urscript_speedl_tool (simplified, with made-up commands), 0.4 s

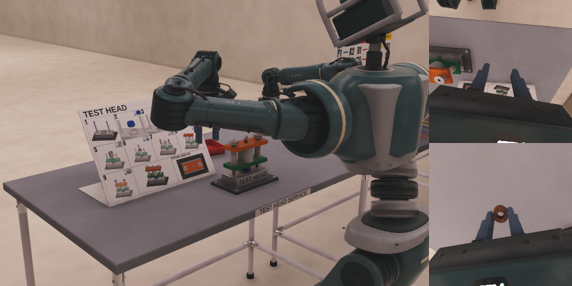R 216 538 1905, 0 100 0, 47 0 -88, 28. L -18 408 1367, 0 100 1, -84 0 -55, 44. Base. Camera 628, 0 30 95, 100 0 0

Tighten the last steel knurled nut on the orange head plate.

right: speedl(in_tool([-0.004, -0.015, 0.001, 0.01, 0.00, 0.02]), a=5)
right: rq_move(255)
left: speedl(in_tool([0.017, 0.027, 0.001, -0.01, 0.01, -0.08]), a=5)
left: rq_move(152)
set_base([0.000, 0.000, 0.000])
